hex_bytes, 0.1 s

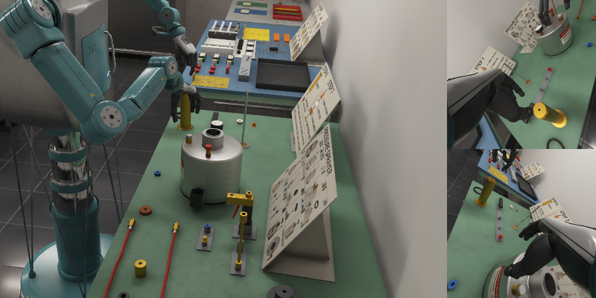R -87 639 1397, 4 100 4, 64 -6 76, 75, tips 16 3 124, 23 91 125, 6 96 125. L -109 618 1764, 0 100 0, -81 0 58, 18, tips 15 -24 124, 15 -70 125, 6 -44 74. Base. Camera 868, 3 48 88, 100 -6 0

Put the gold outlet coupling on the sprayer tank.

7FA6E182B8047FD84B70C8008388018007CA8018007CD800800800800800800800CFF800800800800800800800800800800800800
